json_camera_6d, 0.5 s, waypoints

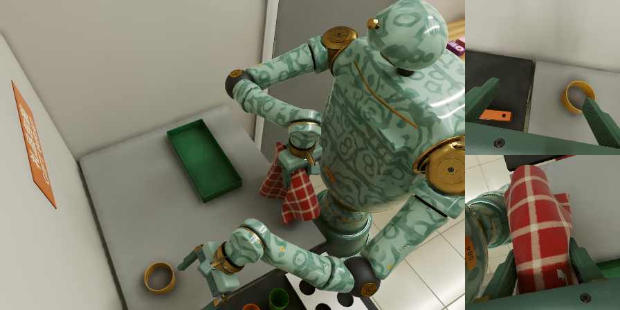R 185 69 1001, 3 68 73, -89 35 -29, 59. L -97 318 815, -66 65 38, -40 -73 56, 110. Base. Camera 1026, 1 -61 -79
{"right": {"position": [0.185, 0.069, 1.001], "rotation": [0.451, 0.642, -0.621, -0.892, 0.349, -0.287], "gripper": 0.059}, "left": {"position": [-0.097, 0.318, 0.815], "rotation": [-0.642, -0.217, -0.735, -0.396, -0.727, 0.561], "gripper": 0.110}, "base": [0.000, 0.000, 0.000]}

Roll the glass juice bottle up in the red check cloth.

{"right": {"position": [0.139, 0.119, 1.024], "rotation": [0.450, 0.641, -0.622, -0.893, 0.348, -0.287], "gripper": 0.049}, "left": {"position": [-0.097, 0.319, 0.815], "rotation": [-0.639, -0.225, -0.735, -0.388, -0.731, 0.561], "gripper": 0.110}, "base": [0.000, 0.000, 0.000]}
